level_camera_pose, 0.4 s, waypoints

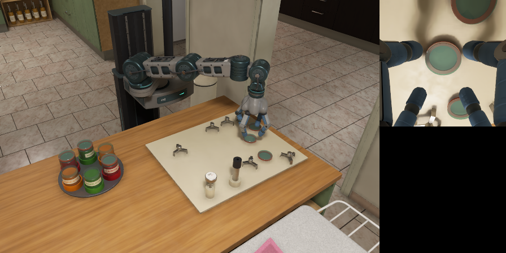R 261 774 1070, 0 100 0, 74 0 -67, 72, tips 0 -46 158, 46 0 158, 0 46 158, -45 0 158. Base. Camera 847, 0 58 81, 100 0 0
R565693517500600500574500433072t500500500i500500500m500500500r500500500 B500500500

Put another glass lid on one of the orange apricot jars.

R565700517500600499574499433072r499500500
